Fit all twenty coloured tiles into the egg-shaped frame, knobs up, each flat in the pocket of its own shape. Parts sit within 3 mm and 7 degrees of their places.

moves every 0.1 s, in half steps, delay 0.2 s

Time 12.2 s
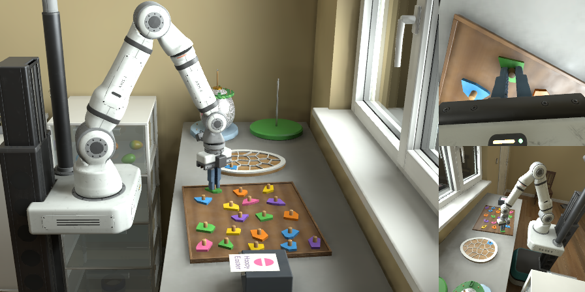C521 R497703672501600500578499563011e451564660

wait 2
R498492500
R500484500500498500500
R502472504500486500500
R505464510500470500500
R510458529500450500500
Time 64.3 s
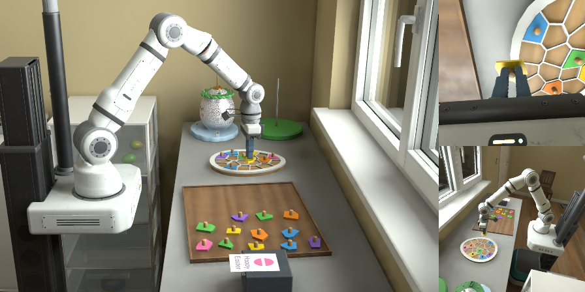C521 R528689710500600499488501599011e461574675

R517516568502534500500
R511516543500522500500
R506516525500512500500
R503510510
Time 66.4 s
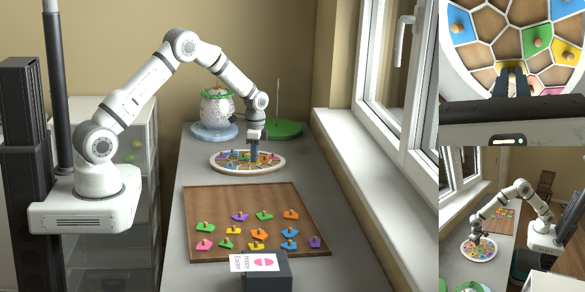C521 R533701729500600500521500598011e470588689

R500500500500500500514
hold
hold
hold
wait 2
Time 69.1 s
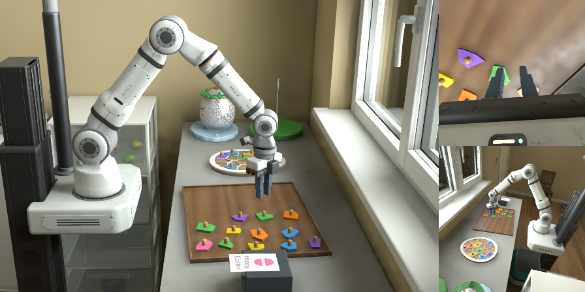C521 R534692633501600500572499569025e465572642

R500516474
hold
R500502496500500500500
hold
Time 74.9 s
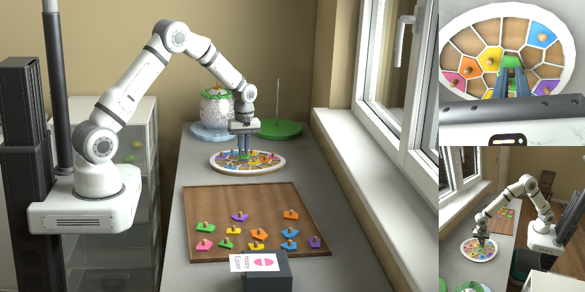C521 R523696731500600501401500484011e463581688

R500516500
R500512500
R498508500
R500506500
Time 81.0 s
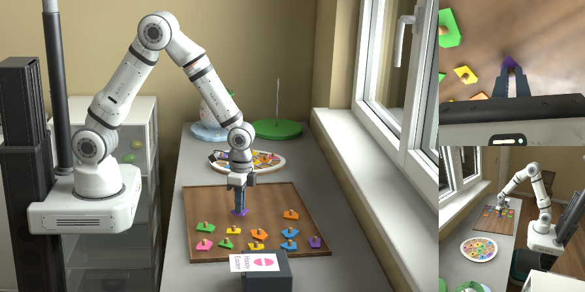C521 R516697624501600500532500595011e457567637

R481482617500438502500
R483490621502436502500
R483496621502436500500
R483500621502436500500
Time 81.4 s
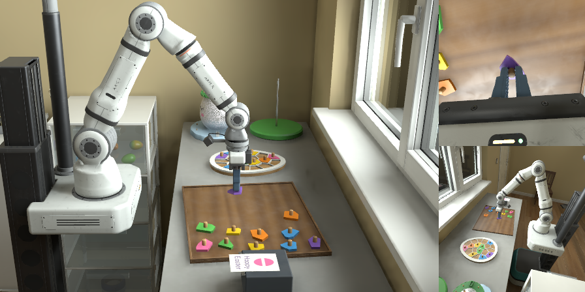C521 R514689645501600499496501600011e450563647

R481500621502436500500
R483500621502436500500
R483500621500436500500
R482502623500436500500
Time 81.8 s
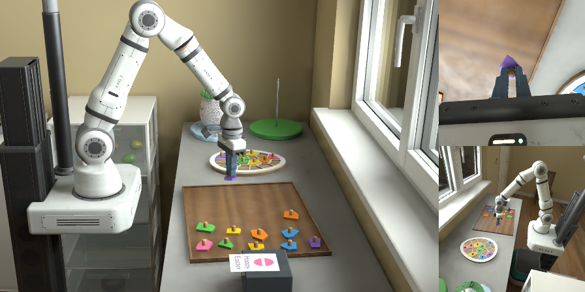C521 R510689671500600499452501587011e448562657

R482502623502436500500
R485504621502438500500
R485506615502440500500
R486512605502442502500
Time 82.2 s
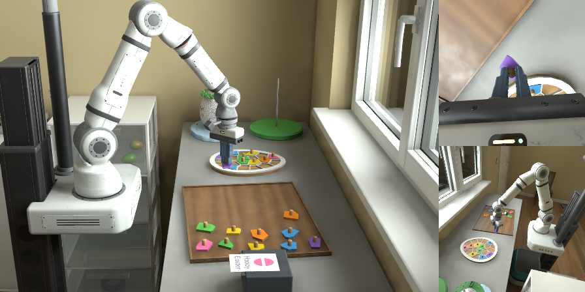C521 R507689696501600499418501557011e448564668

R487514585502452502500
R491518567500464500500
R495518544500478500500
R496516526502490500500
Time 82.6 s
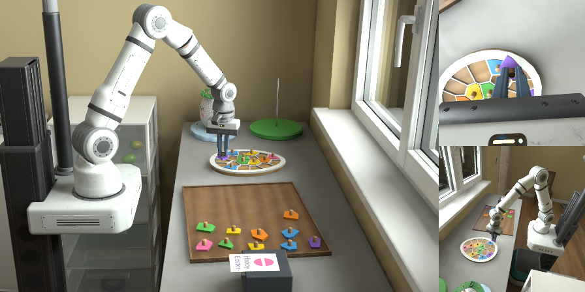C521 R504691718500600500402500519011e449568679

R499508512502496500500
hold
hold
hold
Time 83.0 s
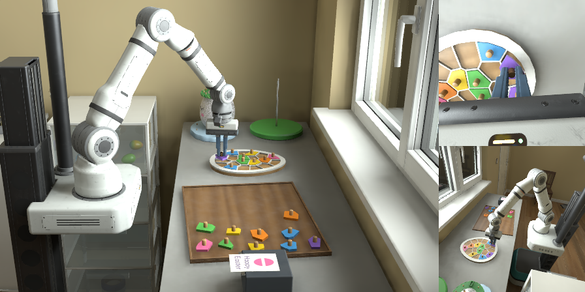C521 R503694725500600500400500509011e451571683

R500510498
R500518500
R500524500
R500524500
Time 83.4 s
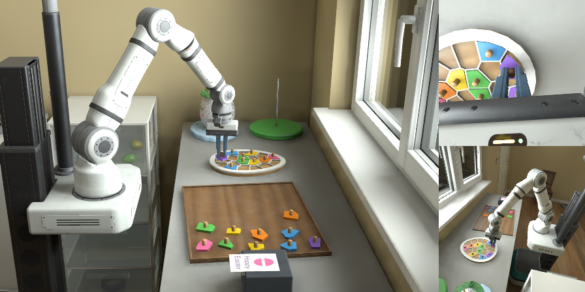C521 R503695725500600500400500509011e451571684

R500520500
R500516500
R500512500
R500510500
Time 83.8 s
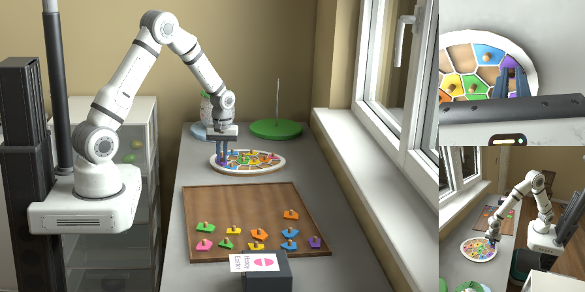C521 R504700725500600500400500509011e453573685

hold
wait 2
R500500500500500500514
hold
hold
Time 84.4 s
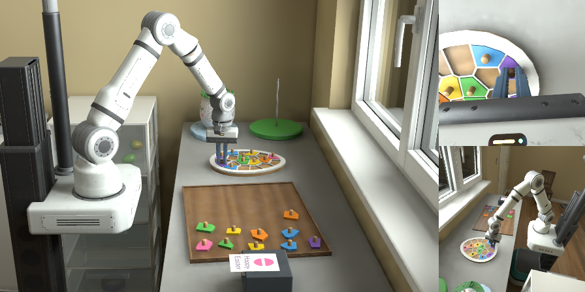C521 R504701725500600500400500509011e454574686

hold
hold
hold
hold
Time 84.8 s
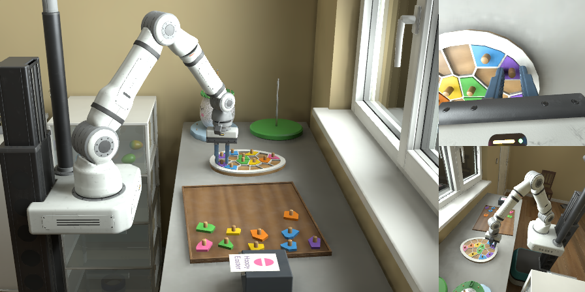C521 R504701725500600500400500509025e454574686

hold
R500484498
R505468490500502500500
R519456465500510498500
R535456437500520500500
R549466410500532500500
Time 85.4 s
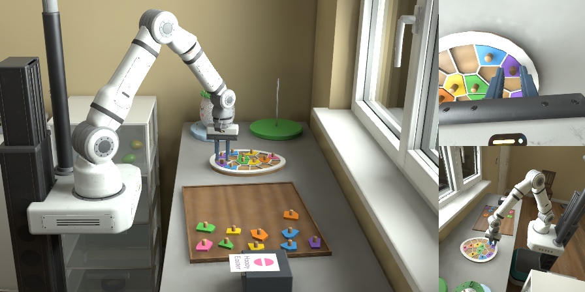C521 R504697723500600500400500510025e453573685

R556480394500542500500
R561490388500546500500
R561496388498546500500
R561498388498546500500
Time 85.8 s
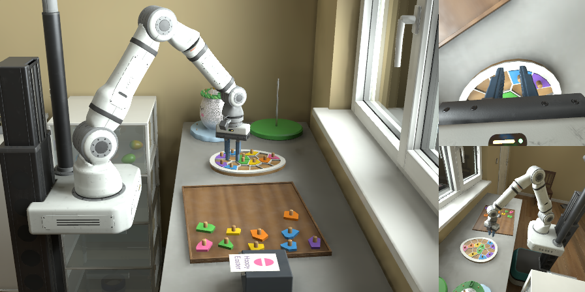C521 R514691704500600501406500534025e454569674

R561500388498548500500
R561500388500548500500
R561500388500546500500
R561500388498546500500
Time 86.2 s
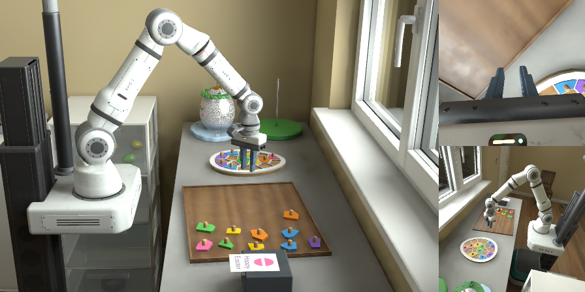C521 R527691680500600500423500564025e459569664

R563500389498546500500
R563502389498546498500
R561504388500546498500
R557506392500546500500
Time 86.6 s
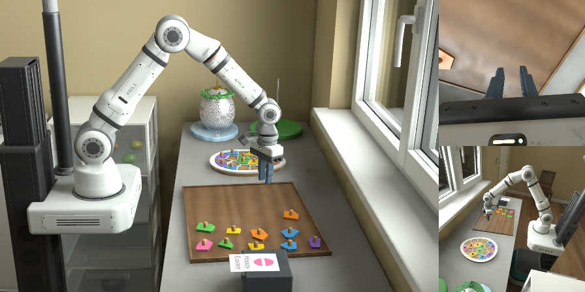C521 R539691656500600500448500585025e466573653

R554510400498542500500
R547514417498534500500
R535516437498526500500
R523516458500516498500
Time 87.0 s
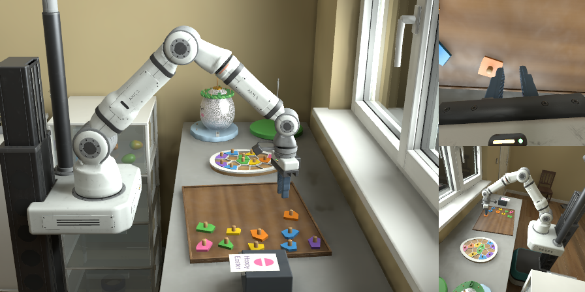C521 R551692634500600500477500597025e474579643

R514514475500508498500
R505510488
hold
hold
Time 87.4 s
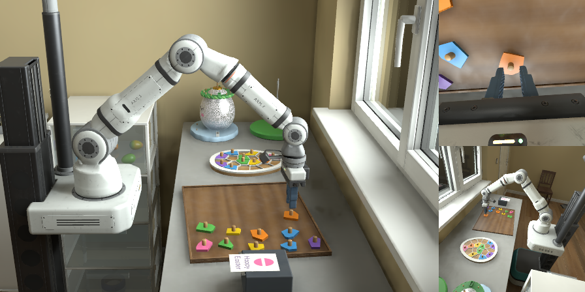C521 R555696626500600500488500599025e479584637

hold
hold
R500506500
R500516500
R500524500
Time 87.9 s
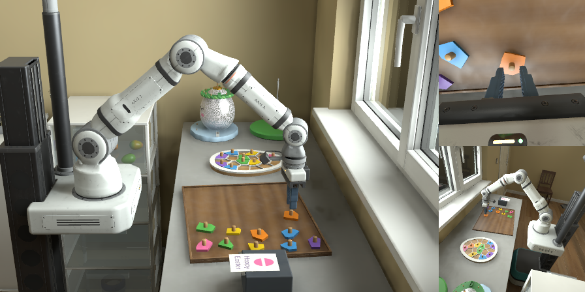C521 R555696626501600500488500599025e479584637

R500526500
R500522500
R500516500
hold
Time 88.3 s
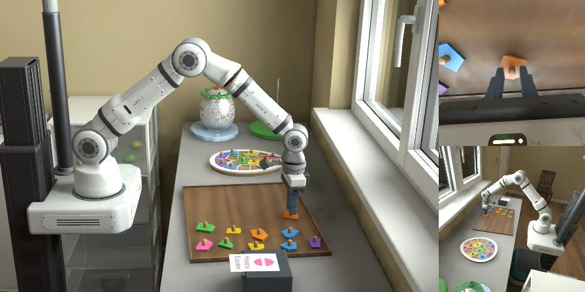C521 R555701626501600500488500599025e481586637

hold
R500500500500500500475
hold
hold
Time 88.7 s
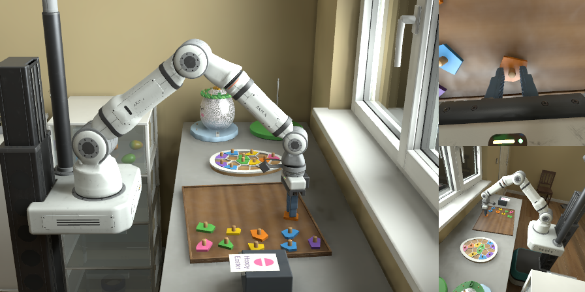C521 R555702626501600500488500599025e482587637

hold
hold
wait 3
R498484502
R497466508
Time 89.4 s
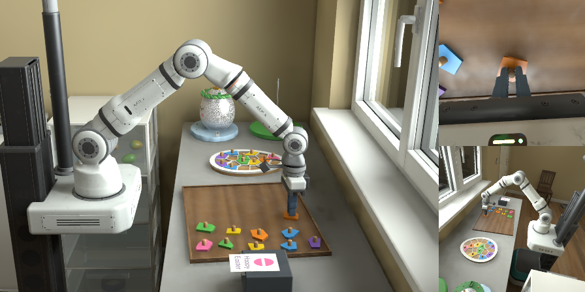C521 R555702626501600500488500599010e482588637

R495448534500494500500
R491442563500486500500
R485452595500476500500
R483470615500470500500
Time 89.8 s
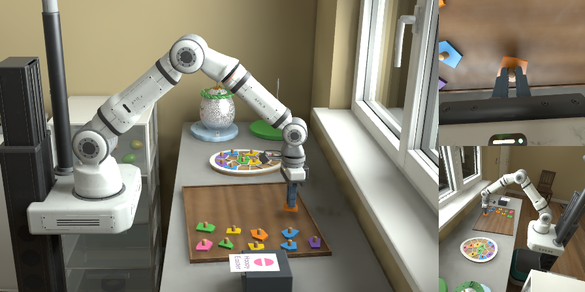C521 R555695630501600500485500599010e479584639

R482484625500466502500
R482492627500466502500
R480496627500466500500
R480500627502466500500
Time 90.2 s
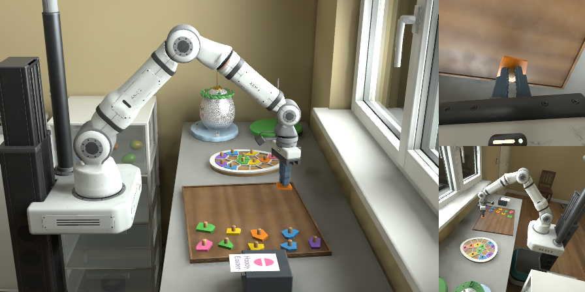C521 R552689654500600499464501593010e474579650

R480500627502466500500
R482500625502468500500
R482500627500468500500
R482502625500466500500
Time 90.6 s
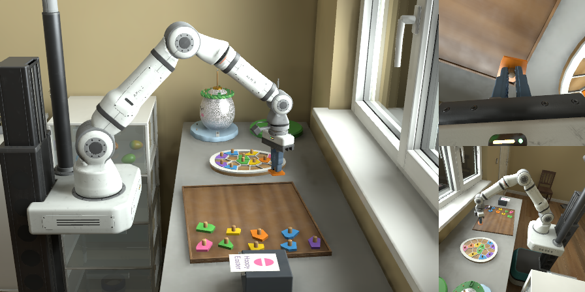C521 R548689681500600500442500582010e472579662

R483506621502466500500
R483510611502470500500
R487514593502476500500
R488516573502482500500
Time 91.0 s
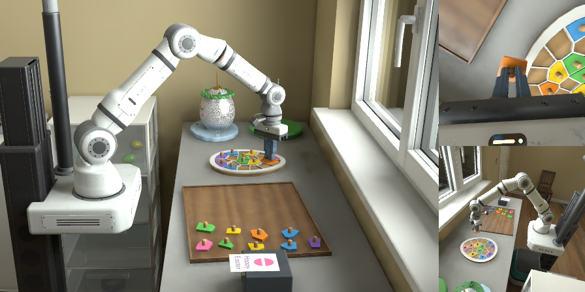C521 R545690707500600500424500565010e472582675

R492516550502488500500
R496514530500494500500
R499510512
hold
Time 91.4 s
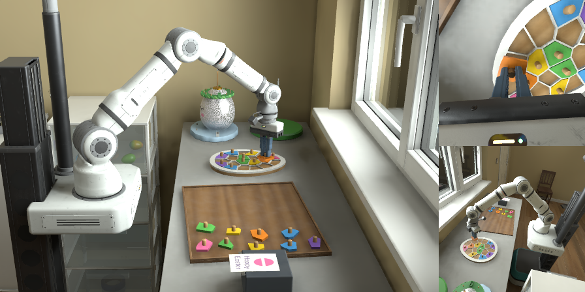C521 R543693721500600500417500556010e472586683

hold
hold
R500508500
R500518500
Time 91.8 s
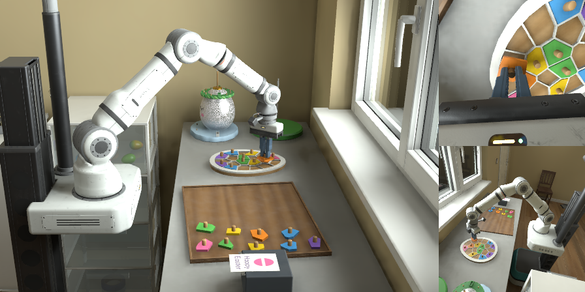C521 R543694722500600500417500556010e473587684

R500524500
R500524500
R500520500
R500514500
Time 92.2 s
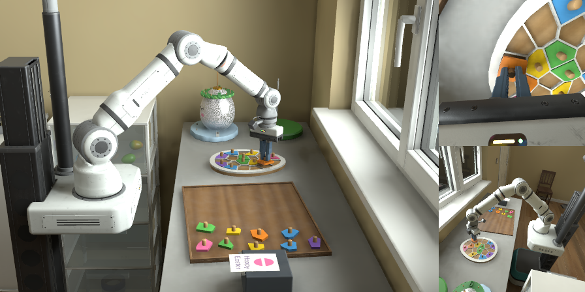C521 R543698722500600500417500556010e474589685

R498510500
R498510500
hold
hold
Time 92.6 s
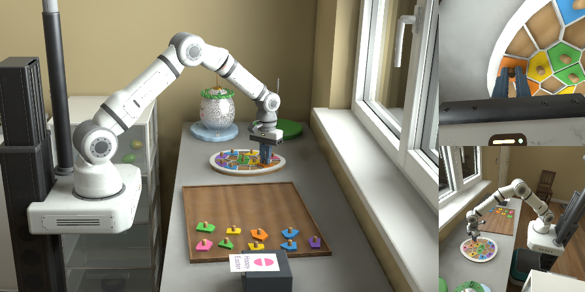C521 R543701722500600500417500556010e475590685

hold
R500500500500500500514
hold
hold
hold
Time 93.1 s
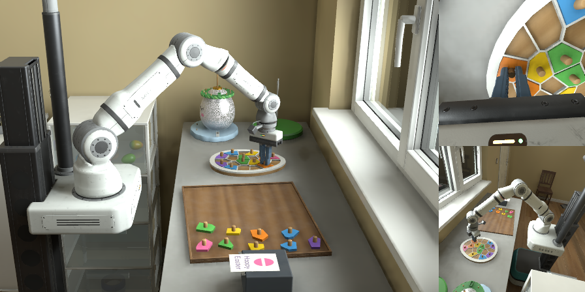C521 R543701722500600500417500556014e475591685

hold
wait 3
R500484498
R501468490
R503456460500504500500
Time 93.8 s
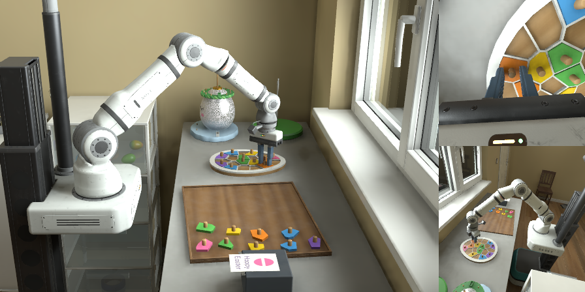C521 R543701722500600500417500556024e475591686

R506456428500508500500
R508466398500514500500
R509478382500518500500
R510490374500522500500
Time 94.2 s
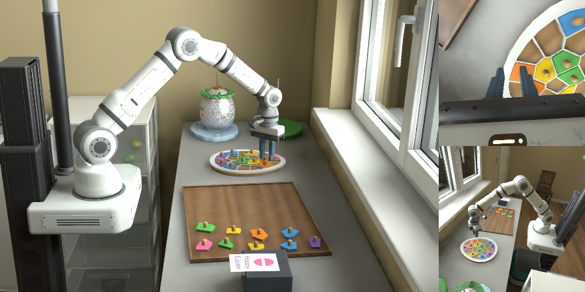C521 R544693712500600500419500559024e473585680

R510494372500522500500
R510498374498520500500
R512498375498520500500
R510500374500520500500
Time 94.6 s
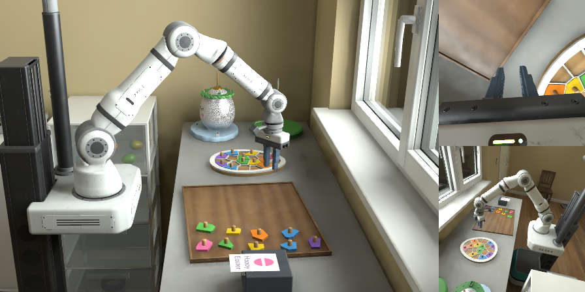C521 R545691685500600501429500571024e471579667

R510500374500522500500
R510500374498522500500
R512500375498520500500
R510500374498520500500
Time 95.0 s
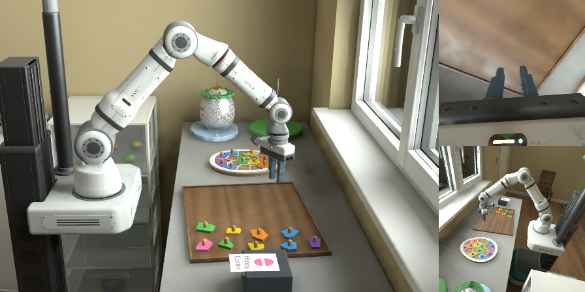C521 R547691659500600501441500581024e472577654

R510500374500522500500
R512500375500522500500
R512502375498520500500
R509506380498518500500
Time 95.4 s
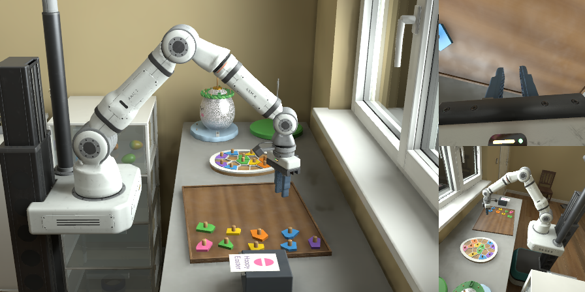C521 R549691632500600501454500589024e473578642

R509508390498518500500
R507512408500516500500
R506516428500512500500
R504518452498508500500
